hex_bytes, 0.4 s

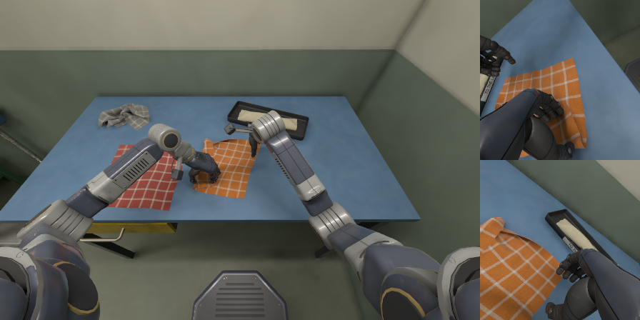R 50 525 468, -5 100 0, 2 0 100, 50, tips 15 14 124, 21 79 125, 4 79 125, -13 80 122, -27 82 109. L -136 580 354, -20 98 -4, -95 -21 -22, 49, tips 15 -15 124, 21 -79 125, 4 -79 125, -13 -79 122, -28 -82 109. Base. Head 0 52. Camera 1463, 0 79 61, 100 0 0

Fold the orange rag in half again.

9235248527C87BC8237678008008008008008008008008008008008008008008008008008008008008007948008008007F17FB7FE800800800800800800800800800800800800800800
